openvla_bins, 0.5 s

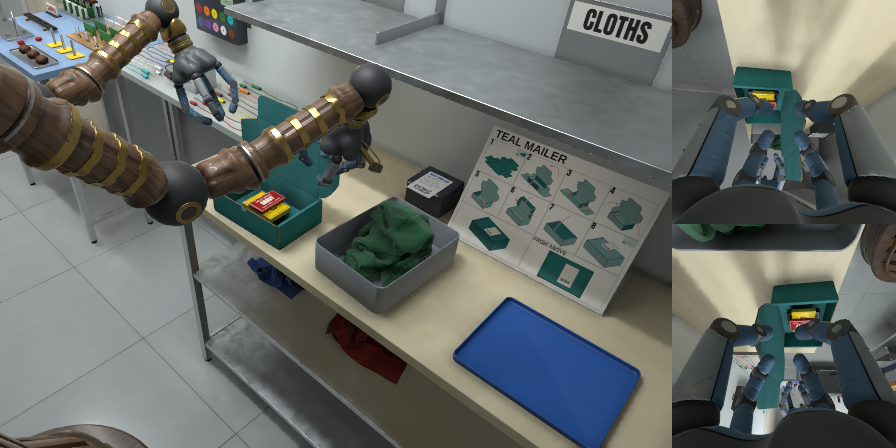R -28 -139 1245, -33 44 83, -94 -25 -24, 49, tips 0 -35 179, 35 0 179, 0 34 179, -35 0 179. L -314 -298 1428, 43 83 35, -15 -32 94, 50, tips 0 35 179, 35 0 178, 0 -35 179, -35 0 179. Base. Camera 1733, 4 -79 -61

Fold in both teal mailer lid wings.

156 117 126 137 119 124 65 128 128 128 128 128 128 128 128 128 128 128 128 154 116 128 132 143 137 65 128 128 128 128 128 128 128 128 128 128 128 128 128 128 128
